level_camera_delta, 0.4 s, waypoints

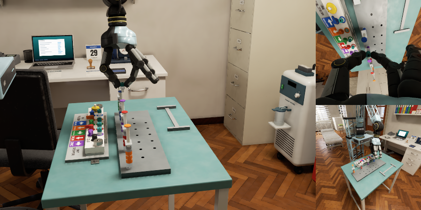R -121 282 1019, 5 98 -19, 100 -6 -6, 10, tips 0 -18 176, 30 109 169, 0 15 178, -30 110 169. Camera 466, 0 34 94, 100 1 0

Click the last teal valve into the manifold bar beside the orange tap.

R478500507500429501490t500504499i500499501m500494498r500505496
